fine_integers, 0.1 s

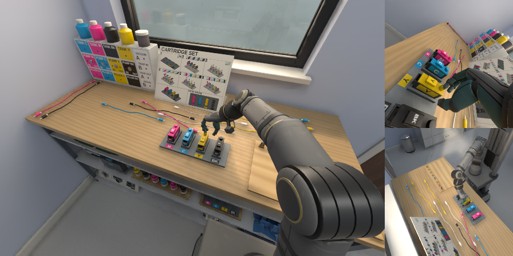R 444 273 87, 0 0 -100, 26 97 0, 24, tips 13 21 104, 20 58 105, 5 58 106. Base. Camera 15 188 553, 65 25 -72, 36 -93 0
44431,27268,8748,4039,31113,-11,2406,1272,2109,10448,1998,5759,10535,542,5791,10569,0,0,0

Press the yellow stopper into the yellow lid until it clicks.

44414,27240,7719,4043,31120,-26,2439,1285,2082,10451,1999,5807,10531,539,5799,10566,2,2,0
